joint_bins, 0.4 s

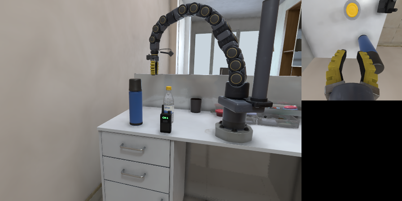R joints 36 10 -2 20 4 24 -10, 360 -238 1024, 0 0 -100, 42 91 0, 26. Camera 417 782 1072, -3 -98 -21, -100 4 0

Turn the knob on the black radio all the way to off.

113 118 116 145 156 117 190 69
